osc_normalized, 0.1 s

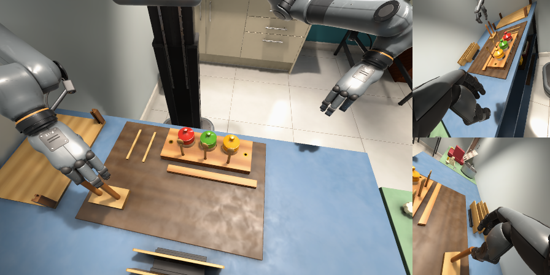R 610 -85 207, 12 5 -99, 62 77 12, 40, tips 17 19 123, 26 75 125, 6 75 125, -13 40 66. L 355 550 189, 0 1 -100, -72 70 1, 32, tips 17 -23 123, 26 -71 124, 6 -71 124, -13 -40 66. Base. Camera 785 184 631, -55 -2 -83, -4 100 0

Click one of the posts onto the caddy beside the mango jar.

[0.010, -0.016, -0.026, 0.010, 0.010, -0.010, 0.22, 0.000, 0.000, 0.000, 0.000, 0.000, 0.000, 0.000, 0.000, 0.000, 0.000, 0.000, 0.000, 0.000, 0.000, 0.000, 0.000, 0.000, 0.000, 0.34, 0.000, 0.000, 0.000, 0.000, 0.000, 0.000, 0.000, 0.000, 0.000, 0.000, 0.000, 0.000, 0.000, 0.000, 0.000]
